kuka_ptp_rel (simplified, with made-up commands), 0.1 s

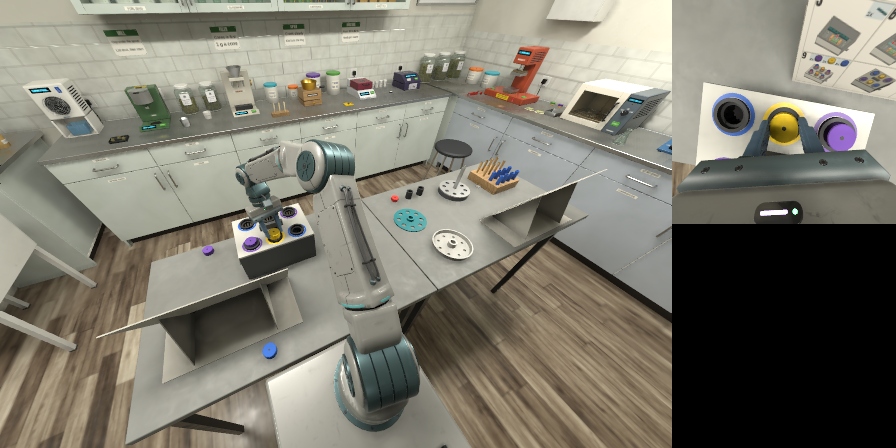R joints 10 49 33 79 -25 75 12, 601 85 1024, -25 -7 -96, -26 97 0, 40. Torso joints 610. Base. Camera -3 116 1624, 64 -30 -71, -42 -91 0

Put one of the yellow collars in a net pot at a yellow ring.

PTP_REL {A1 -0.06, A2 0.22, A3 -0.10, A4 0.07, A5 -0.08, A6 -0.28, A7 0.05}
GRIP(34.2)
